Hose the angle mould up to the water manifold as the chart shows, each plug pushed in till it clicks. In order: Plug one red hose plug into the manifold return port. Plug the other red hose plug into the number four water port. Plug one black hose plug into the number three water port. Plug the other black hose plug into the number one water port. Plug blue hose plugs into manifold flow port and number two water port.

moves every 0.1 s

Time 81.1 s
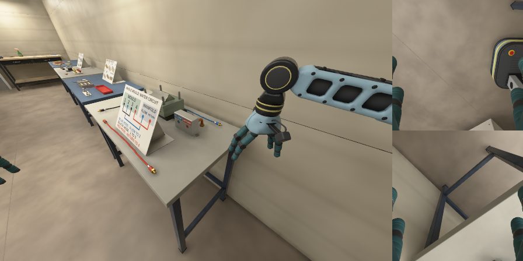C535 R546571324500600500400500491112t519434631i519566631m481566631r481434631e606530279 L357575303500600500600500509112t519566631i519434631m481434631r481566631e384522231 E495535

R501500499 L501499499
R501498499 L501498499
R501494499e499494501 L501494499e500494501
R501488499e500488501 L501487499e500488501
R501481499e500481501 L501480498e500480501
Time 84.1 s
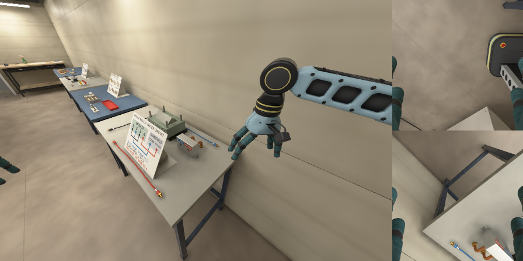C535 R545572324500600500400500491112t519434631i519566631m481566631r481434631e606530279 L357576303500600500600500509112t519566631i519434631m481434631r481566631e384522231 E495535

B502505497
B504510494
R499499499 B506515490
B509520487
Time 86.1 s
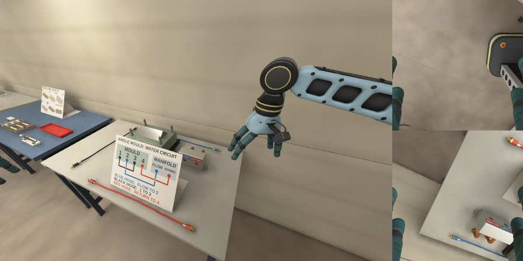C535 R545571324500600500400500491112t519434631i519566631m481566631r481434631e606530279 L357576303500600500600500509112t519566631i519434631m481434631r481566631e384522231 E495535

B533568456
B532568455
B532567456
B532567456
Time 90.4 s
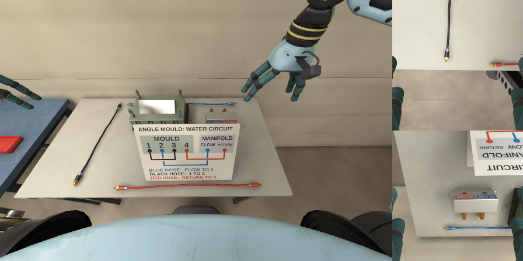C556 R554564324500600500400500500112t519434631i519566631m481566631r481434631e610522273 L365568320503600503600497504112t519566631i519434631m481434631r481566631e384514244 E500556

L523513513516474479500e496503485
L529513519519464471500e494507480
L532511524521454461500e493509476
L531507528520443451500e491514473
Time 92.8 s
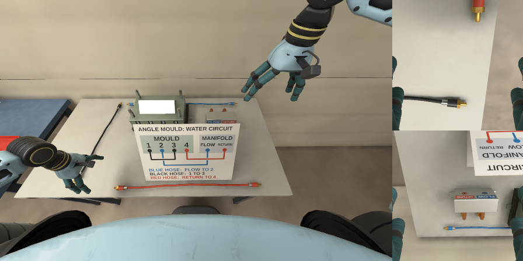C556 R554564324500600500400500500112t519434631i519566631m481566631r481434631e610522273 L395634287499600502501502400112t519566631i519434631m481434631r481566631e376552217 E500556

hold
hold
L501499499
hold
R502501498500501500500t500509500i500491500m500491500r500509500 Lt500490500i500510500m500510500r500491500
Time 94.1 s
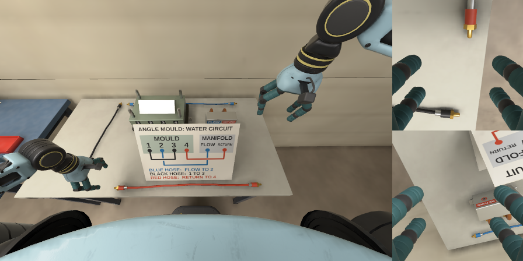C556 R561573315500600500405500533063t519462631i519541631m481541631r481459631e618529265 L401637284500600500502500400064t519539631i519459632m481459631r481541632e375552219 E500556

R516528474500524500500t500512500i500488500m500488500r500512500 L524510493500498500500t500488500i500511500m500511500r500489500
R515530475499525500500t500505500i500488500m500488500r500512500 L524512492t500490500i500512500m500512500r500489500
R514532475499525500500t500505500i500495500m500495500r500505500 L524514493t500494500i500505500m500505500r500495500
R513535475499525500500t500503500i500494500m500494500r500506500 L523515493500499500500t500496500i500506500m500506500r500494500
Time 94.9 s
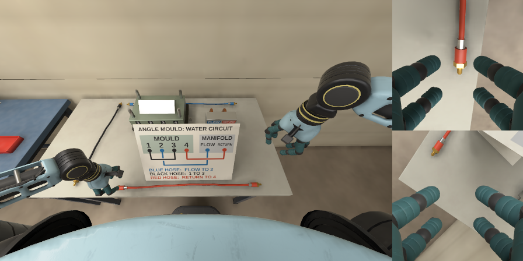C556 R569595300500600500435500576033t519476631i519525631m481525631r481475631e627545249 L415645281499600500505500400031t519523630i519476631m481476631r481525631e374553229 E500556

R505558490500524500500 L508512497t500503501
R502565491500523500500 L506510497500499499500i500499500m500499500
R498569487500522500500 L504508498
R494570482501521500500
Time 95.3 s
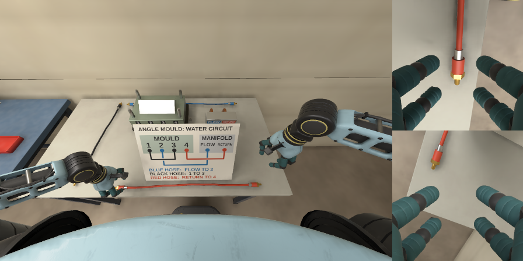C556 R570617296500600499460501592035t519475631i519526631m481525631r481475631e628549248 L417650280500600500506500400035t519525631i519475631m481475631r481525631e373554233 E500556

R492568475501520500500e498515507 L501503499e501500502
R490565470501519500500
R490559468501517501500
R491550471501515501500
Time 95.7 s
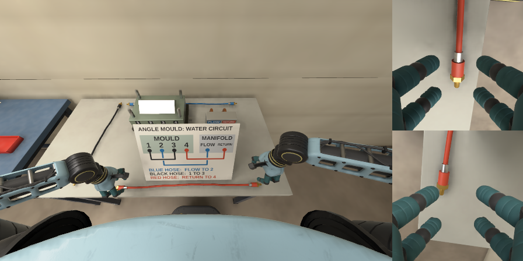C556 R568639288501600500482501598035t519475631i519526631m481525631r481474631e627554252 L418650280500600500506500400035t519525631i519475631m481475631r481525631e373554233 E500556

R493538479501512501500e497514507
R496527487500508501500e496512507
R498515493
R499506497500502501500
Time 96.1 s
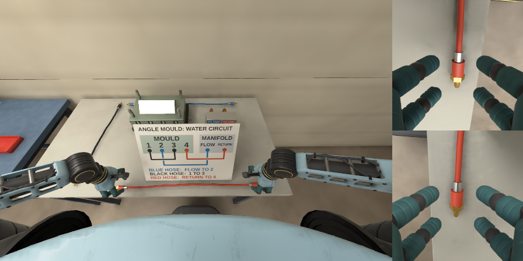C556 R566650283500600500493500600035t519475631i519526631m481525631r481474631e626558254 L418650280500600500506500400035t519525631i519475631m481475631r481525631e373554234 E500556

hold
hold
hold
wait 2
L501499498
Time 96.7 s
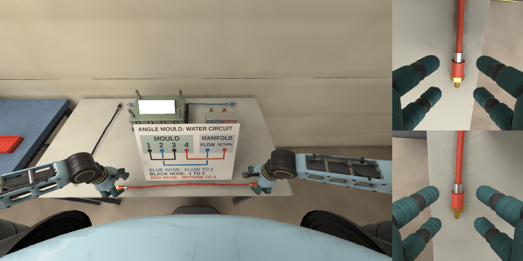C556 R566650283500600500494500600035t519475631i519526631m481525631r481474631e626558254 L418650280500600500506500400035t519525631i519475631m481475631r481525631e373554234 E500556

hold
hold
hold
R500506499t500502500i500497500m500497500r500503500 L500506499t500497500i500502500m500502500r500498500
R500513499500501499500t500504499i500493498m500493498r500507498 L500513499500501501500t500496499i500506499m500506499r500494499
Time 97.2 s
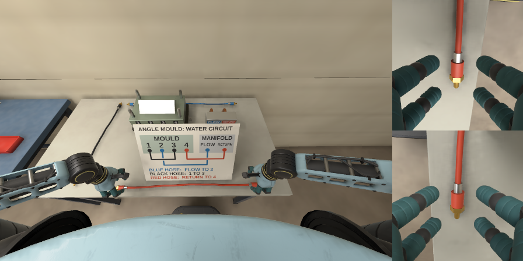C556 R566651283500600500494500600034t519475631i519525631m481525631r481475631e626558254 L418651280500600500506500400034t519525631i519475631m481475631r481525631e373554234 E500556

R500521499t500501500i500498500m500498500r500502500 L500521499500502501500t500498500i500502500m500502500r500498500
R500525499500502500500t500501500i500499500m500499500r500501500 L500525499t500495499i500509498m500509498r500491498
R501528499500502500500 L499528499500503500500t500500501i500499500m500499500r500501500
R501528499501502500500t500505500i500495500m500495500r500505500 L499528499t500496500i500504500m500504500r500496500
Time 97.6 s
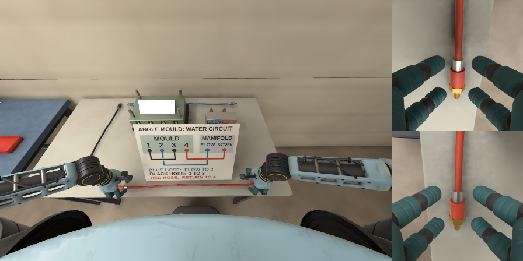C556 R566658283500600500496501600029t519477631i519522631m481522631r481478631e624561258 L418658280499600500504500400024t519520631i519481630m481481630r481519630e374556240 E500556

R500525498501502500500 L500525498500503500500t500496501i500503501m500503501r500497501
R500520498t500505500i500495500m500495500r500505500 L500520499t500495500i500503501m500503501r500497501
R500512498t500505500i500495500m500495500r500505500 L501513499t500495500i500504500m500504500r500496500
Rt500505500i500495500m500495500r500505500 L500506499501501500500t500495500i500505500m500505500r500496500
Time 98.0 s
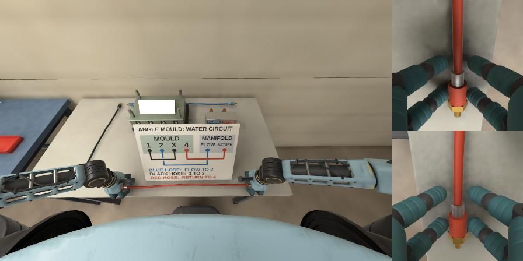C556 R566666283501600500497500600018t519483631i519517631m481517631r481483631e622564261 L418666280499600499502499400017t519516631i519483631m481483631r481517631e374558245 E500556

Rt500505500i500495500m500499500r500502500 Lt500495500i500505500m500501500r500499500
Rt500505500i500495500r500499500 Lt500495500i500505500
R500501499t500505500i500495500r500499500 Lt500495500i500505500
Rt500505500i500495500 Lt500495500i500505500
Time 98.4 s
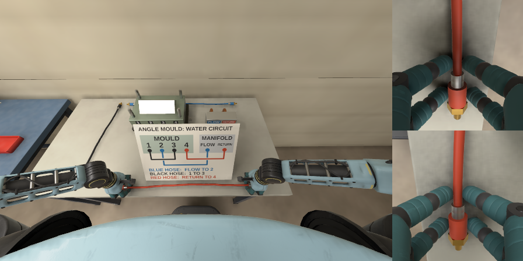C556 R566666283501600500497500600008t519488631i519512631m481517631r481483631e622564262 L418666280499600500501500400008t519512631i519487631m481483631r481517631e374558246 E500556

Rt500506500i500494500 Lt500494500i500506500
R500501500 Lt500497499i500502499
Rt500503498i500496498m500497499r500503499 Lt500486493i500520490m500520492r500481492
R500500500t500515493i500478490m500479492r500521492 L500500500t500475485i500535477m500535480r500465480
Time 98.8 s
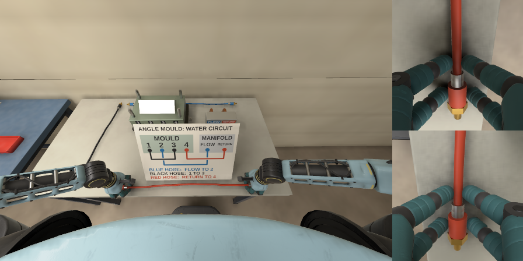C556 R566666283500600500497500600007t519489633i519512633m481517631r481482632e622564262 L418666280500600500501500400007t519510632i519488632m481484631r481516631e374558246 E500556

R499493500t500526485i500464476m500464480r500536480 L501493500t500468478i500544465m500544468r500456468
R498483500t500532479i500456465m500457469r500544469 L502483501t500468479i500543466m500542469r500457469
R498468502 L503468502
R498456503500501500500 L503455505
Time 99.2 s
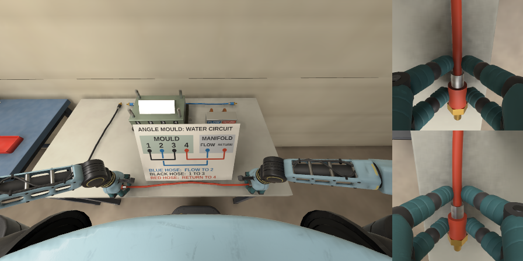C556 R565661282500600500497500600005t518489632i519510631m481514631r481485631e623562259 L418662280500600500501500400005t519510632i519489631m481486631r481514631e374557242 E500556

R499445508r500542469 L503444509
R499439513 L502437514
R499436521 L502434519
R500436528 L501433523
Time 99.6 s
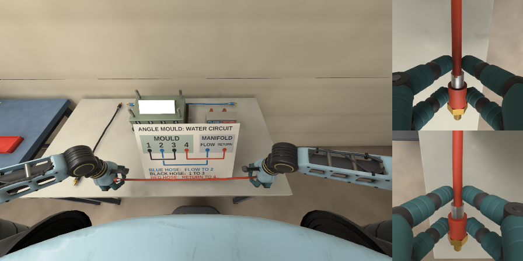C556 R565643287500600500498500600005t518489632i519510631m481514631r481485631e626557254 L419642285500600501501501400005t519510632i519489631m481486631r481514631e373553234 E500556

R500436529 L501434526
R500434528 L500434528
R499433526 L500435530
R499434526 L500436531
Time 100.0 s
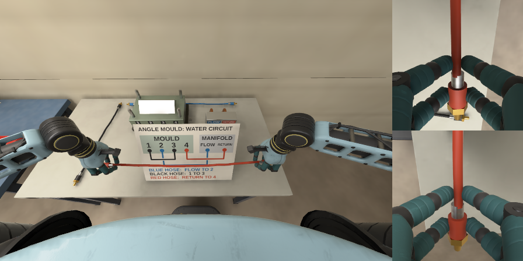C556 R565624295500600500498500600005t518489632i519510631m481514631r481485631e626552253 L419624292499600500501500400005t519510632i519489631m481486631r481515631e373551234 E500556

R499435528 L500436532
R499436531 L500436533
R499436533e491479523 L500436534
R499437535500501500500 L500437536
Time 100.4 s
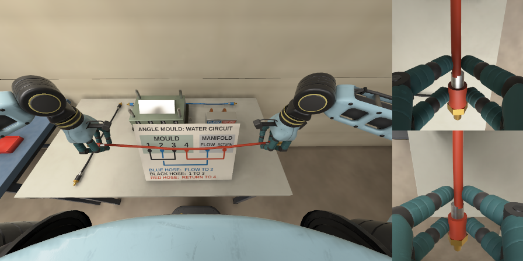C556 R564601306500600500498500600005t518489632i519510631m481514631r481485631e625547259 L419600304499600500501500400005t518510632i519489631m481486631r481515631e374550243 E500556

R500442540 L500442541e510485544
R499449547 L500449547
R499463556 L500462556
R499478562 L501477563
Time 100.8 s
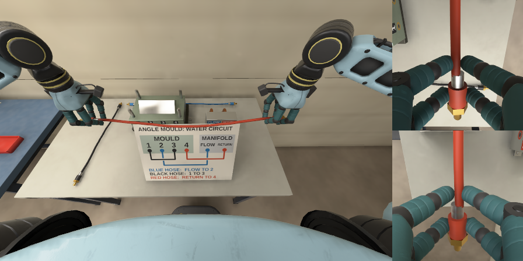C556 R564584321500600500499500600005t518489632i519510631m481514631r481485631e619540269 L418584319500600500501500400005t518510632i519489631m481486631r481515631e377545257 E500556

R499498564501498500500 L501496565500502500500
R498517561501496499500 L502512562501505500500
R498538548501493499500 L502529549501508500500
R498553533502491499500 L503541536502511501500
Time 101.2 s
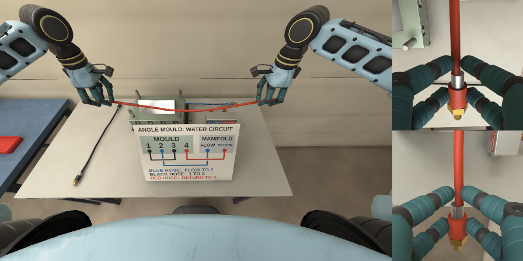C557 R564586340500600499496501600005t518489632i519510631m481514631r481485631e610540280 L419585339500600498497498400005t518510632i519489631m481486631r481515631e385544272 E500556

R498563519502489500500e491519512 L504550522502514501500
R498568510502488500500 L505553514502515500500e507512510
R498567506502488500500 L505553510502515500500e506513509
R498562505501489500500 L504548508501514500500
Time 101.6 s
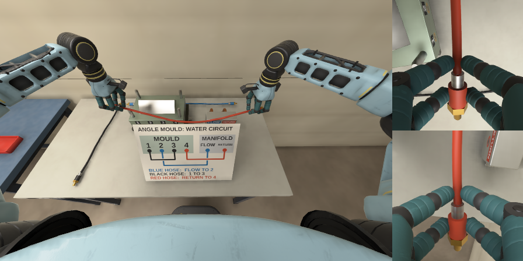C556 R563607346501600499483501599005t518489632i519510631m481514631r481485631e607546284 L420601346500600499481499402005t518510632i519489631m481486631r481515631e388548277 E500556

R499550504501492501500 L503540506501511500500
R499537502501494501500 L502529504501508500500
R500521500 L501516501
R500509498501498500500
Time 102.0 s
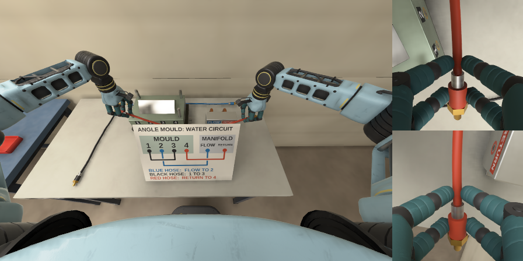C557 R563621348500600500475500597005t518489632i519510631m481514631r481485631e606552285 L421613348499600499471499404005t518510632i519489631m481486631r481515631e389551278 E500556

hold
hold
hold
L500500500
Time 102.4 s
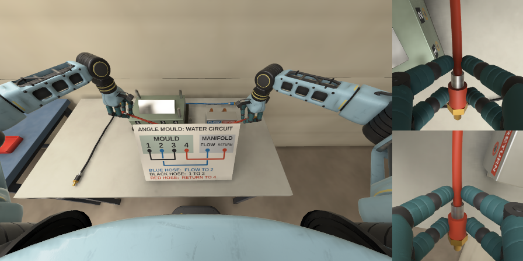C556 R562622348500600500475500597005t518489632i519510631m481514631r481485631e606552286 L421613348499600500471500404005t518510632i519489631m481486631r481515631e389551278 E500556

hold
hold
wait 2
R501498498 L501498498
hold
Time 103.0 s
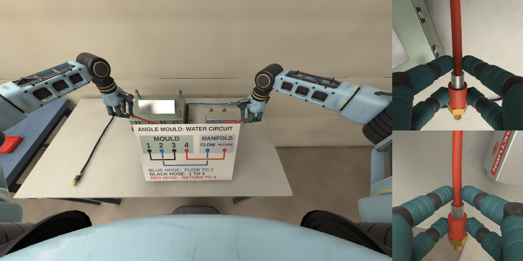C556 R563622348500600500475500597005t518489632i519510631m481514631r481485631e606552286 L421613348499600500471500404005t518510632i519489631m481486631r481515631e389551278 E500556

hold
R500499498
hold
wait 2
R500503498500498500500 L502502499500503499500
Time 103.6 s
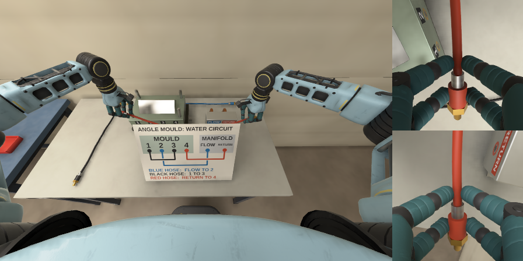C556 R563622347500600500475500597005t518489632i519510631m481514631r481485631e606552286 L421613348499600500471500404005t518510632i519489631m481486631r481515631e389551278 E500556

R499508497500496501500 L505505499500507498500
R498516496500494501500 L509510500499512497500
R496523495500491502500 L512514501499516496500
R495528494500489502500 L516518502498520496500
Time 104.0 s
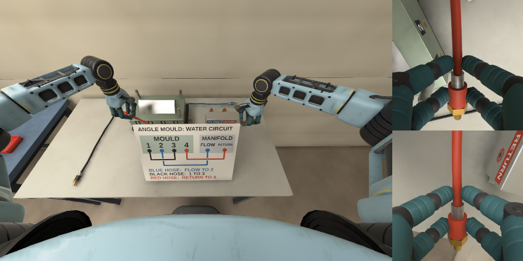C556 R562627347499600500468500595005t518489632i519510631m481514631r481485631e606554286 L424617349503600499458500409005t519510632i519489631m481486631r481515631e390553280 E500556

R495530494499487502500 L518519502498522495500
R495531494499487502500 L520519501497523495500
R495530494499486502500 L521519501497524495500
R494528494500486502500e493510504 L523518501497524496500
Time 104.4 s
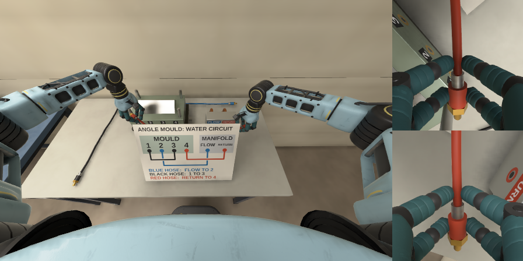C556 R560638345497600498454500589005t518489632i519510631m481514631r481485631e605558286 L430623349507600494436500423005t519510632i519489631m481486631r481515631e394556283 E500556

R494526494499486502500 L524517501497524496500
R494523495499486502500 L526516501497524497500
R494521495499485502500 L528515500497524497500
R494517495499485502500 L531514500497524497500
